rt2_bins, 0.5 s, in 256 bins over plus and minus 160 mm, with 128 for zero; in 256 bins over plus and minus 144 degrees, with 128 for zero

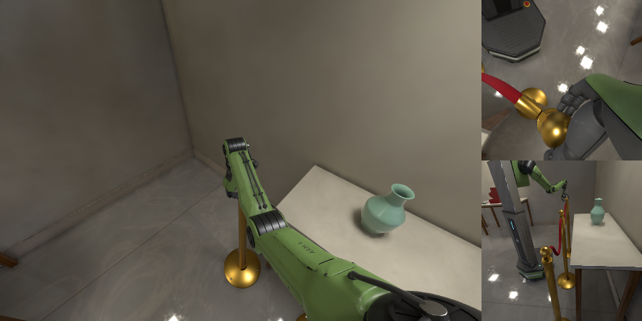R 605 -173 942, 24 -52 -82, -32 75 -57, 59, tips 15 10 125, 24 83 125, 7 83 126, -10 40 66. Base. Camera 130 -24 1547, 71 -21 -67, -28 -96 0

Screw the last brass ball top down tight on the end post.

0 127 126 128 127 127 172 99 128 128 128 128 128 128 128 128 128 128 128 128 128 128 128
